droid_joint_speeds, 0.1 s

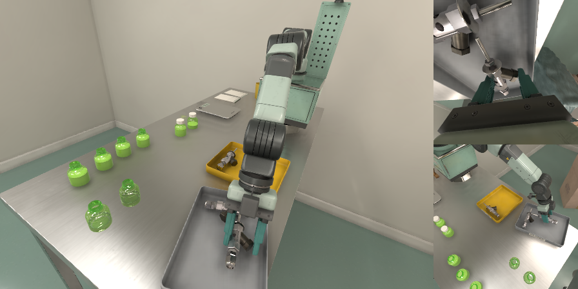R joints -7 85 9 35 -11 36 0, 746 98 42, 40 9 -91, -22 98 0, 51. Camera 1015 160 439, -76 -40 -52, -50 87 7

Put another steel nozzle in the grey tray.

[-0.01, 0.12, 0.00, -0.14, 0.00, 0.01, -0.01, 0.57]
